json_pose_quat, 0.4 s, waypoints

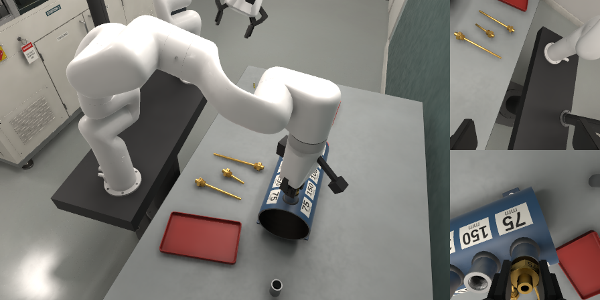R 619 -377 210, 0 0 -100, -43 -90 0, 26. L 346 24 372, -22 -56 -80, -88 -24 41, 89. Camera 594 -856 818, -20 65 -73, 95 30 0
{"right": {"position": [0.619, -0.377, 0.210], "rotation": [0.000, 0.976, -0.220, -0.001], "gripper": 0.026}, "left": {"position": [0.346, 0.024, 0.372], "rotation": [0.308, 0.785, -0.533, 0.072], "gripper": 0.089}}

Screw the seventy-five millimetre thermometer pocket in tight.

{"right": {"position": [0.618, -0.378, 0.211], "rotation": [0.000, 0.760, -0.650, -0.001], "gripper": 0.000}}
